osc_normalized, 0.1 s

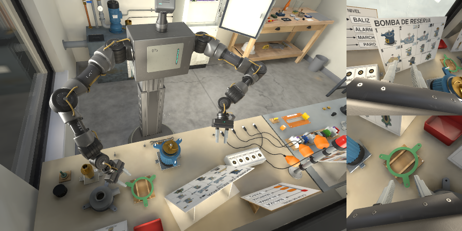R 594 -358 88, 32 47 -82, 82 -57 -1, 52. L 618 178 259, 73 -31 -61, -39 -92 0, 36. Base. Camera 985 -350 1082, -57 31 -76, 36 93 11

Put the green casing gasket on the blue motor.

[0.000, -0.001, -0.003, 0.000, -0.002, 0.007, 0.05, 0.000, 0.000, 0.000, 0.000, 0.000, 0.000, 0.35, 0.000, 0.000, 0.000]
